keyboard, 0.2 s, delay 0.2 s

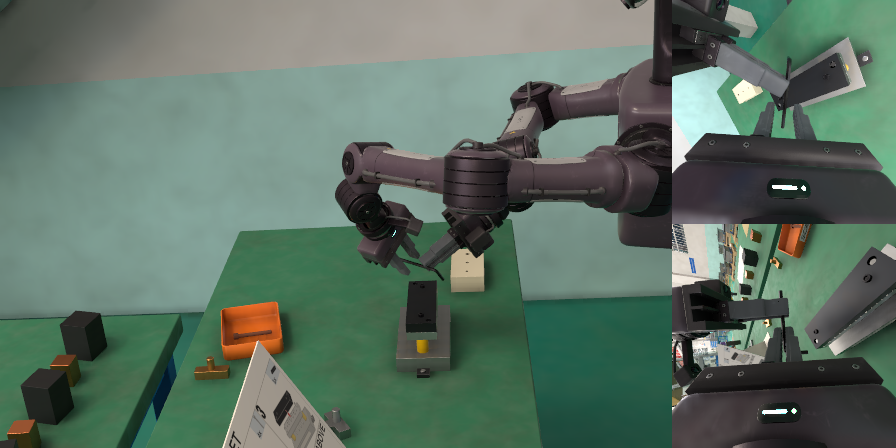R 90 856 1721, -82 51 -25, 38 82 42, 5. L 53 861 1740, 38 82 43, -56 57 -60, 27. Base. Camera 1053, -4 41 91, 100 9 0

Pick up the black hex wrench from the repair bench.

R> x5 L> x27
